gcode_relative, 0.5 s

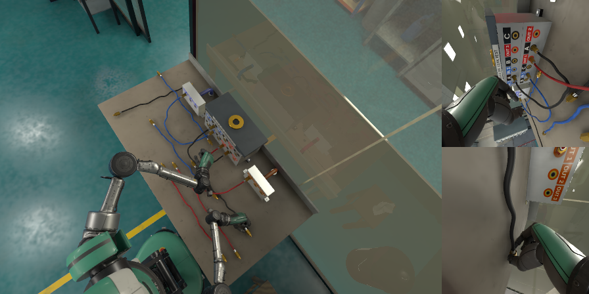R 549 -46 12, 8 -80 -59, 99 10 0, 6, tips 15 32 125, 15 62 125, 7 44 74, -10 41 66, -21 39 60. L 540 379 172, -7 80 -59, -100 -9 0, 6, tips 15 -31 124, 15 -62 125, 7 -44 74, -10 -40 66, -21 -39 59. Base. Camera 305 43 1354, 28 24 -93, 81 -58 9

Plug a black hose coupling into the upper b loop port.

T1 G91 G1 X0.0 Y0.0 Z0.0 A0.0 B0.0 C0.0 S0.0
T1 M100 (thumb) 0.9 12.3 -2.7
T1 M100 (index) 2.2 -13.4 -3.3
T1 M100 (middle) 0.0 0.0 -2.6
T1 M100 (ring) 0.0 -0.1 -2.5
T1 M100 (little) 0.2 0.1 -2.0
T2 G91 G1 X0.0 Y0.0 Z0.0 A0.0 B0.0 C0.0 S7.0
